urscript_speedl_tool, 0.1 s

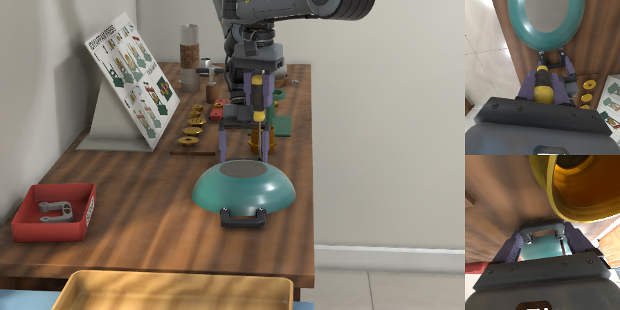R 22 621 1650, -2 87 -50, 100 0 -2, 85. L 54 473 1620, 1 100 0, -92 1 40, 30. Base. Camera 643, 0 35 94, 100 1 0

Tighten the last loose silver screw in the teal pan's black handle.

speedl(in_tool([0.000, 0.000, 0.000, 0.00, 0.00, 0.00]), a=5) # right
rq_move(51) # right
speedl(in_tool([-0.003, 0.004, 0.000, 0.02, 0.01, 2.03]), a=5) # left
rq_move(254) # left
set_base([0.000, 0.000, 0.00])
